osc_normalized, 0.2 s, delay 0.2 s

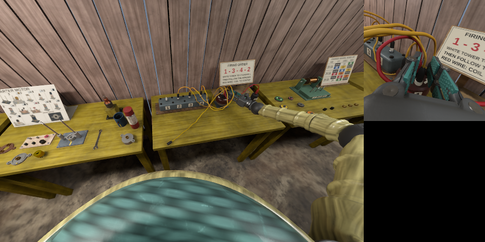R 977 -252 937, 65 76 -1, 76 -65 0, 26. Base. Camera 126 11 1547, 63 10 -77, 16 -99 0

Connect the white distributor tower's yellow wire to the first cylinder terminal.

[-0.021, -0.026, 0.004, 0.000, 0.000, 0.000, 0.45, 0.000, 0.000, 0.000]
